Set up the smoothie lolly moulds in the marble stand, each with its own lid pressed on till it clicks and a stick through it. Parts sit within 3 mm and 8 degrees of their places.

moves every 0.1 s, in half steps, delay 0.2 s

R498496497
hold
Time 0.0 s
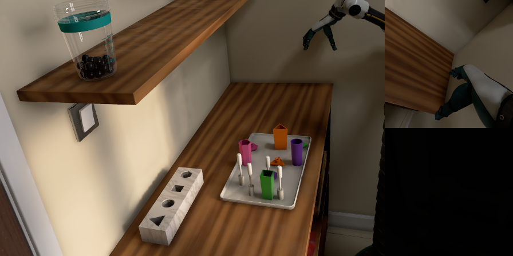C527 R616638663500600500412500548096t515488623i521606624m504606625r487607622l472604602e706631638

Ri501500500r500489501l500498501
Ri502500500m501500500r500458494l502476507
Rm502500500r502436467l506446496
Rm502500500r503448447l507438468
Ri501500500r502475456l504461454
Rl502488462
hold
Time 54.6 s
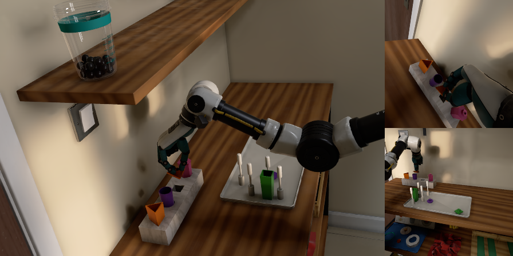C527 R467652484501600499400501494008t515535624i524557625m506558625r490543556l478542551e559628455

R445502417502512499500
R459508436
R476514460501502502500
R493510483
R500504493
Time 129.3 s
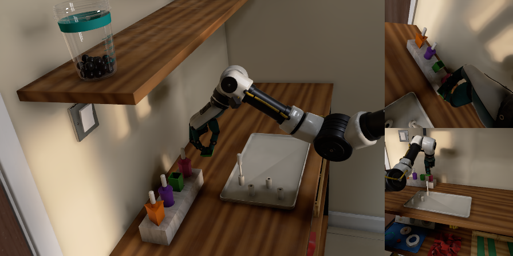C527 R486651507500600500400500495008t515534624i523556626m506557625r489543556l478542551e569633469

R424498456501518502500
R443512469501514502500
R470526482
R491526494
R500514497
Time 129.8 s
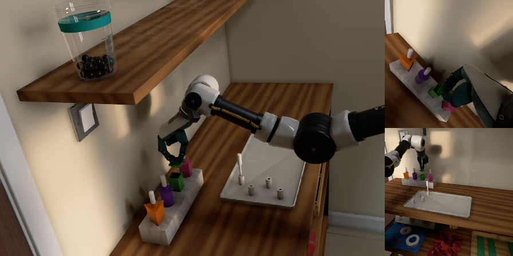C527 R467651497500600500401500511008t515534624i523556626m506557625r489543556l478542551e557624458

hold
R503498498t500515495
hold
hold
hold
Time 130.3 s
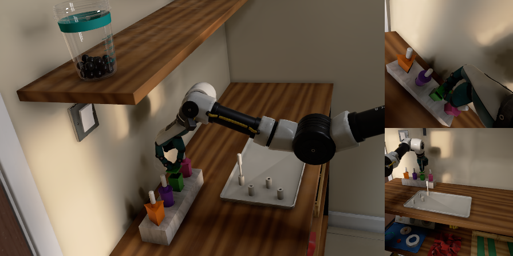C527 R465654496499600500401499512008t515534624i523556626m506557625r489543556l478542551e557624457

R503496500
hold
hold
hold
R502506496500496500500
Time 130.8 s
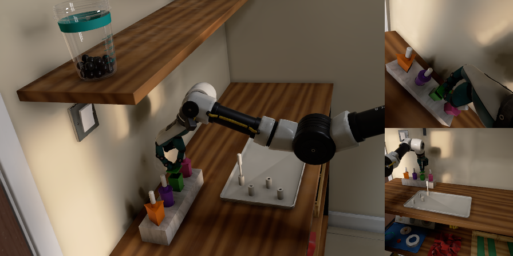C527 R465655497499600500401499512008t515533624i523556626m506557625r489543556l478542551e557624457

R501516494500492500500
R502520496
R500514497
R502514496
R502514496
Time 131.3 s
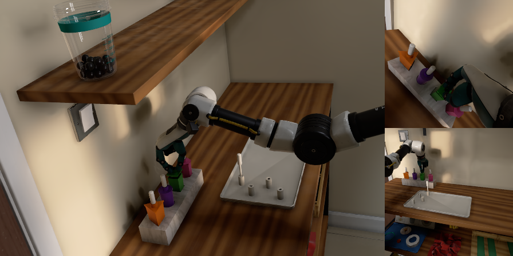C527 R465659496499600500400499509008t515533624i523556626m506557625r489543556l478542551e558625458

R502516496
R503518498
R503518498
R503514498499500498500
R502504496
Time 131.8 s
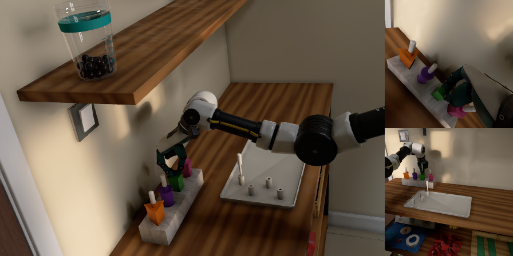C527 R465661496498600501400498509008t515533624i523556626m506557625r489543556l478542551e558625457

R503490498
R502478496
R503470498
R504472495
hold
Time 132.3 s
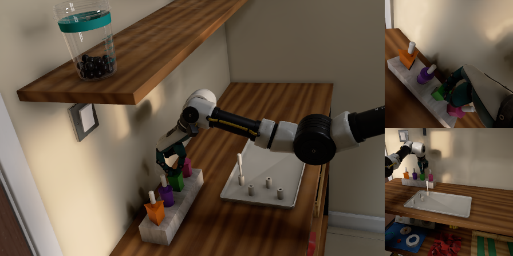C527 R465658496499600500400499508008t515533624i523556626m506557625r489543556l478542551e558625458

hold
hold
hold
R502504499
R503510498
R503514498
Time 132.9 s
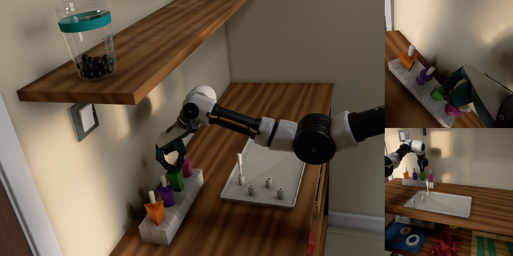C527 R465657496499600500400499509008t515533624i523556626m506557625r489543556l478542551e558624458

R502512496t500512497i499493498m500494498
Rt500504499i500498499m500498499
Rt500499500i500501500m500501500
Rt500497500i500504500m500503500
Rt500495500i500505500m500505500
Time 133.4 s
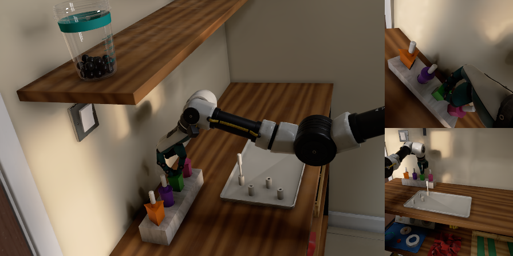C527 R465660496499600500400499509010t514532624i524556626m506558625r489543556l478542551e558626457

Rt500489500i501514500m500513500r500498504l501498503
Rt501491500i500513500r500499503l500499503
Rt501496500i499508500m500507500r500498507l500499504
Rr500499504l500499502
Rr500500504l501498504
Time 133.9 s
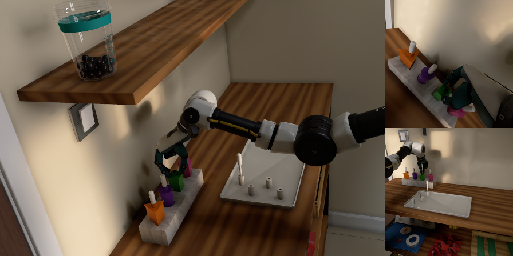C527 R465660496499600500400499509031t514523624i524568626m506569625r490542559l478541553e558626457

Rr500500502l501499504
Rr500500502l501499504
Rr500500502
Ri501500500r500500502
Rr500499501
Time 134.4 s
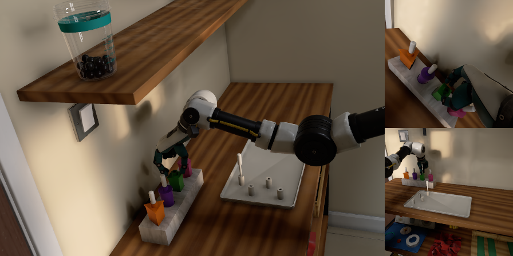C527 R465660496499600500400499509033t515523624i523570626m506571625r490541565l479539559e558625457

R503494498i500498500r500499501
R503478498t500505499i500496499m500497499r500499500l500500499
R506462498t500503500i500498500m500497500l500501500
R528460504500508500500t500506499i500497499m500497499l500500499
R557472511500516500500t500500501i500501500m500499500l501500500
R582486517500526500500t500504499i500497499m500498499
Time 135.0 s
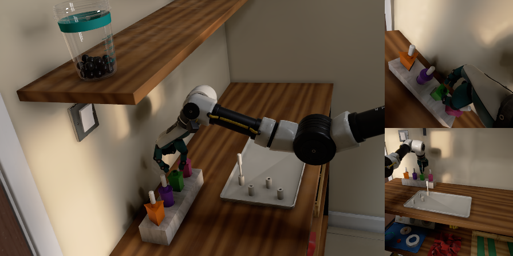C527 R467655497499600500401499510026t515527624i524567625m506568625r490540566l478539559e559626458

R596490524499534498500t500498501i500501501m500500501
R604494524499536498500i500501500
R610494526499538498500
R609496525499538498500
R605496523500536497500
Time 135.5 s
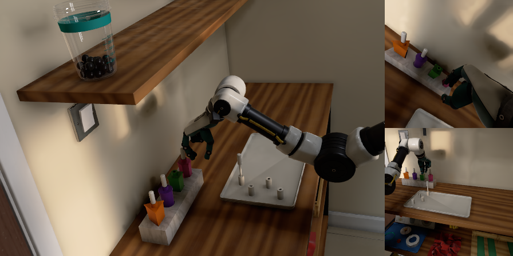C527 R488653502499600500406499535026t515526624i524567625m506567626r490540566l479539559e571641461

R588498520500534497500
R568498515499530498500
R551504510499520498500
R539508506
R522506504
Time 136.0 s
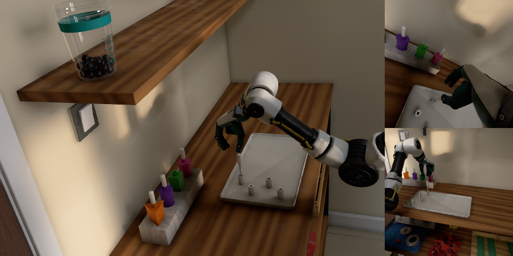C527 R512653508499600500421499561027t515526625i524568625m506568626r490540566l479539559e590653468

hold
hold
hold
hold
R499512496
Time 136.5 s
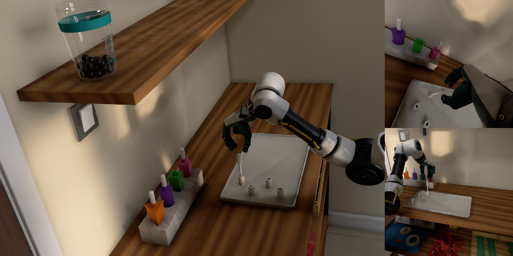C527 R514654509500600500421500562027t515526625i524568625m506568626r490540566l479539559e593653470

R500526493t500506500i500496501m500494500
R501534494
R500530497502500499500t500506500i500495500m500494500
R502516499t500505500i500493500m500494500
Rt500505500i500493500m500494500
